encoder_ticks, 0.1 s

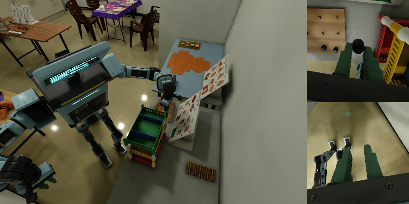R joints 118 68 -74 113 -80 108 -133, 424 -356 357, -1 1 -100, 0 -100 -1, 22. L joints 69 60 -31 107 75 -111 49, 462 398 241, 2 -2 -100, 28 -96 3, 20. Torso joints 433. Base. Camera 853 -142 1070, -46 47 -75, 72 70 0
3390,2824,1207,3339,1142,3274,540,22,2830,2735,1693,3265,2901,790,2609,20,433,0,0,2048

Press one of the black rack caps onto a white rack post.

3389,2824,1207,3339,1142,3273,539,22,3009,2693,1564,3170,2924,768,2573,0,434,0,0,2048
